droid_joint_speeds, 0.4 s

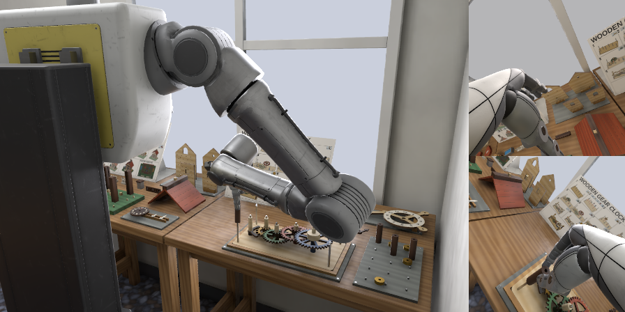R joints 0 47 -53 136 -4 -70 54, 405 -187 144, 4 2 -100, 97 26 4, 3, tips 16 37 134, 17 64 135, 7 48 68, -12 47 60. L joints 79 66 -88 123 47 -65 87, 649 202 370, 0 0 -100, -100 0 0, 104, tips 9 10 133, 25 -112 135, 6 -113 135, -11 -113 131. Torso joints 911. Base. Camera -565 -525 607, 90 32 -29, 33 -94 -2

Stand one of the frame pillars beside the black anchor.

[-0.02, -0.04, -0.02, -0.10, -0.05, 0.07, -0.01, 1.00, 0.000, 0.004, -0.001, 0.001, -0.004, -0.004, 0.000, 0.000, 0.000, 0.000, 0.000, 0.000, 0.00, 0.00, 0.00, 0.00, 0.00, 0.00, 0.00, 0.00, 0.000, 0.000, 0.000, 0.000, 0.000, 0.000, 0.000, 0.000, 0.000, 0.000, 0.000, 0.000, 0.000, 0.000, 0.000, 0.000]
